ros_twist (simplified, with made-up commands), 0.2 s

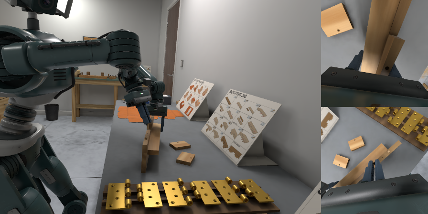R 450 -60 162, 39 -33 -86, -65 -76 0, 6. L 513 135 63, 2 0 -100, -98 18 -1, 58. Base. Camera 359 -864 401, 17 96 -22, 99 -16 7

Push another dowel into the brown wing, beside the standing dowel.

right_twist: {linear: {x: -0.002, y: 0.002, z: -0.016}, angular: {x: 0.00, y: 0.00, z: 0.00}}
right_gripper: {position: 0.000}
left_twist: {linear: {x: 0.000, y: 0.000, z: 0.000}, angular: {x: 0.00, y: 0.00, z: 0.00}}
left_gripper: {position: 0.018}
cmd_vel: {linear: {x: 0.000, y: 0.000}, angular: {z: 0.00}}
